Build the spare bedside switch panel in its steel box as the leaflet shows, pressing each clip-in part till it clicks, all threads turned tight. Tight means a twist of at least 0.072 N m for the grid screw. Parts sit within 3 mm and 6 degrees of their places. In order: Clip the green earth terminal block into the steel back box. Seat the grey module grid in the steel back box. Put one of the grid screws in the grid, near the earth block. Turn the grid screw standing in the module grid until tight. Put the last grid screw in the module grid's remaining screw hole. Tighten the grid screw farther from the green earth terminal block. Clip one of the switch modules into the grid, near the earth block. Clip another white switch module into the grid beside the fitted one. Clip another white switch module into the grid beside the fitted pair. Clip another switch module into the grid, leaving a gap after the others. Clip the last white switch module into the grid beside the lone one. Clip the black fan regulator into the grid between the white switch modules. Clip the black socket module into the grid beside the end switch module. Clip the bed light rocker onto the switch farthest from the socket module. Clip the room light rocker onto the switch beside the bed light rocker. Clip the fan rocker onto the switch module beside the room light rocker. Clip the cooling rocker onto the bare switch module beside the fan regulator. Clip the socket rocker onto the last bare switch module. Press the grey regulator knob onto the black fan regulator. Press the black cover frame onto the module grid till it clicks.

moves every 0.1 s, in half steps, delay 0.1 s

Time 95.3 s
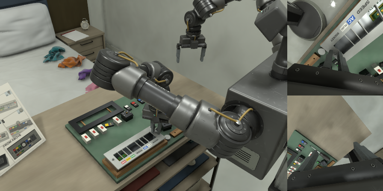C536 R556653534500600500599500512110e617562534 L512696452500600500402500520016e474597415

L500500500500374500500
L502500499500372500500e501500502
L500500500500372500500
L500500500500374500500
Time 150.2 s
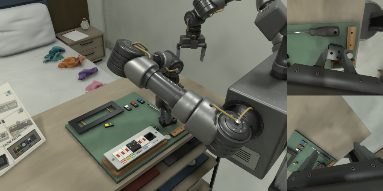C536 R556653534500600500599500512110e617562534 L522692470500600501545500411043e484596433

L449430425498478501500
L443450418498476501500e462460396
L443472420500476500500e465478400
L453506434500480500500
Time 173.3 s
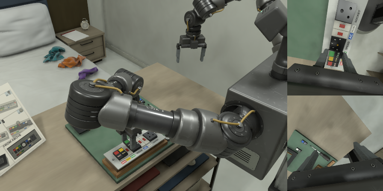C536 R556653533500600500599500512110e617562534 L484689428500600500566500425043e465598374

hold
L502500499
hold
L500500500
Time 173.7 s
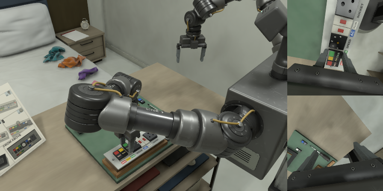C536 R556653534500600500599500512110e617562534 L482692426500600500566500425043e464599373

L500506500
L500514500
L500518500
L500518500
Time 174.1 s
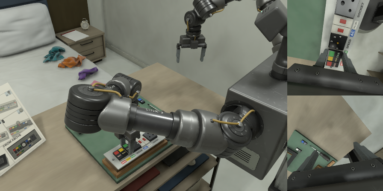C536 R556653534500600500599500512110e617562534 L482693426500600500566500425043e464600373

L500516500
L502518499
L502520499
L500516500
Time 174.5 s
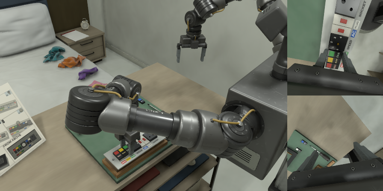C536 R556652534500600500599500512110e617562534 L482695426499600500566501425043e464601374

L500510500
L500504500
L500502500
hold
hold
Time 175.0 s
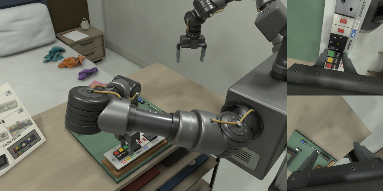C536 R556653534500600500599500512110e617562534 L482695426500600500566500425043e464601374

L500502500500500500510
L500502500500500500509
hold
hold
L502488501
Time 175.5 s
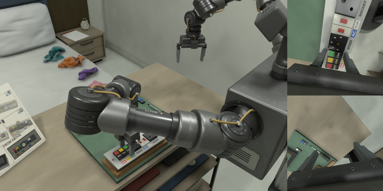C536 R556653534500600500599500512110e617562534 L482695426500600500566500425052e464601374

L503472503
L503464520
L507472548
L512486584
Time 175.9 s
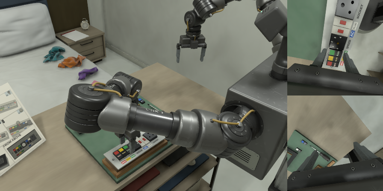C536 R556653534500600500599500512110e617562534 L483691427500600500566500425052e464599374

L516500616e514488616
L519508634e523494633
L520512637e529504633
L520514637e537512629
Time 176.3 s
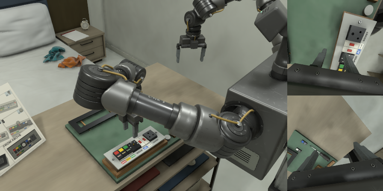C536 R556653534500600500599500512110e617562534 L485690445500600500566500425052e467596396

L520518637e546516626
L520520637
L520520637
L521520639
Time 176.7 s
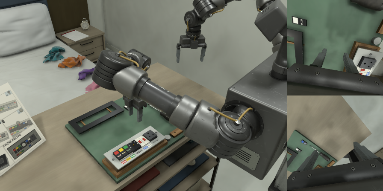C536 R556653534500600500599500512110e617562534 L489693476500600499566499425052e476599422

L518520638
L517522634
L516522630e622546614
L513520612e626548599
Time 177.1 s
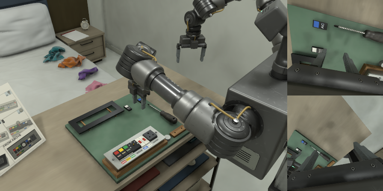C536 R556653534500600500599500512110e617562534 L493697500500600499566499425052e493607446

L511514586e611550574
L506506554
L500500525
hold
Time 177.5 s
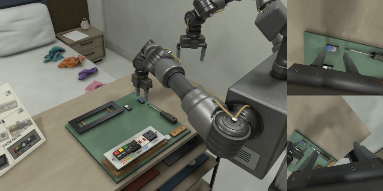C536 R556653534500600500599500512110e617562534 L496701522500600499566499425052e515616462

hold
L498500501
hold
L499502502
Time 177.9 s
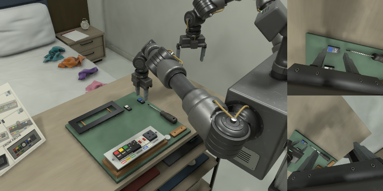C536 R556653534500600500599500512110e617562534 L496700522500600500566500425052e516617462

L497516503
L493530504
L495536503
L497530503
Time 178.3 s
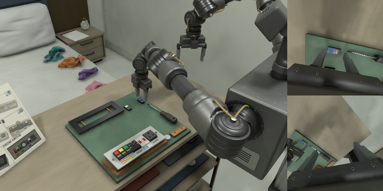C536 R556653534500600500599500512110e617562534 L496702523500600500566500425052e518620463

L500518500
L500506500
hold
hold
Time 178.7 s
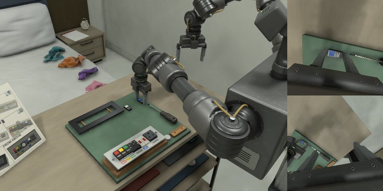C536 R556653534500600500599500512110e617562534 L495708523500600500566500425052e519624464

hold
L500500500500500500460
L499500498500500500460
L499500498500500500460
L500500500500500500460
L500500500500500500490
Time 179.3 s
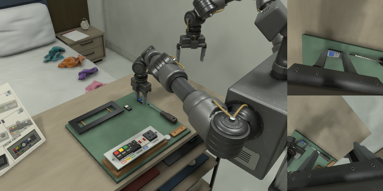C536 R556653534500600500599500512110e617562534 L495708523500600500566500425043e518624464

L502500499500500500490
L501486496500500500490
L500462492
L499446471500498500500
